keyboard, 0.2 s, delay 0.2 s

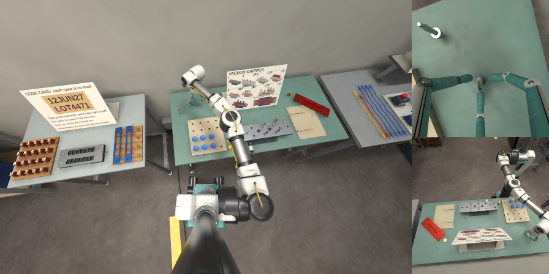R -93 914 642, -14 99 -2, 62 10 78, 35, tips 0 -24 199, 20 12 199, -20 12 199. Base. Camera 958, 0 93 36, 100 0 0

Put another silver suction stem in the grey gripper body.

> f1 x1
